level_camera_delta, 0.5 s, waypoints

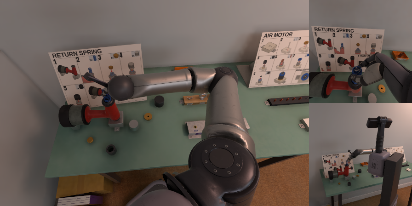R -189 469 363, -65 76 3, 27 19 94, 13, tips 13 21 104, 13 55 105, 6 38 52, -8 36 47. Base. Head -37 57. Camera 715, 0 84 55, 100 0 0

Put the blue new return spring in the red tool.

R501503504503500498487t501514496i502486496m500500500r500500500 B500500500 E501500
